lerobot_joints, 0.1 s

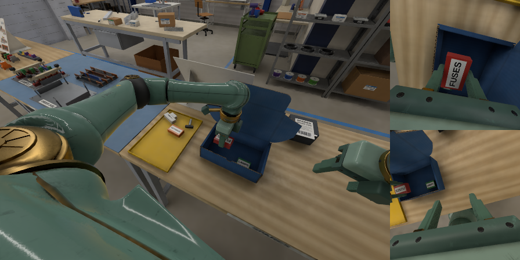R joints 108 43 -94 131 108 -94 -63, 407 -117 1120, 34 14 -93, 5 -99 -13, 60. L joints 75 36 -81 96 109 -109 10, 479 171 965, -1 0 -100, 99 11 -1, 44. Torso joints 390. Base. Head 36 48. Camera 113 47 1425, 54 40 -74, 59 -81 0
{"right_j1.pos": 107.5, "right_j2.pos": 42.6, "right_j3.pos": -94.3, "right_j4.pos": 130.6, "right_j5.pos": 108.1, "right_j6.pos": -94.0, "right_j7.pos": -63.4, "right_grip.pos": 54, "left_j1.pos": 75.4, "left_j2.pos": 36.2, "left_j3.pos": -80.7, "left_j4.pos": 95.8, "left_j5.pos": 109.5, "left_j6.pos": -108.5, "left_j7.pos": 9.5, "left_grip.pos": 40, "t1.pos": 389.7, "forward.pos": 0.0, "left.pos": 0.0, "turn_left.pos": 0.0, "pan.pos": 36.3, "tilt.pos": 47.6}

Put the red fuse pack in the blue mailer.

{"right_j1.pos": 107.5, "right_j2.pos": 42.6, "right_j3.pos": -94.3, "right_j4.pos": 130.6, "right_j5.pos": 108.1, "right_j6.pos": -94.0, "right_j7.pos": -63.4, "right_grip.pos": 54, "left_j1.pos": 73.6, "left_j2.pos": 36.1, "left_j3.pos": -80.7, "left_j4.pos": 95.0, "left_j5.pos": 107.3, "left_j6.pos": -107.0, "left_j7.pos": 8.1, "left_grip.pos": 31, "t1.pos": 389.7, "forward.pos": 0.0, "left.pos": 0.1, "turn_left.pos": 0.0, "pan.pos": 36.3, "tilt.pos": 47.6}
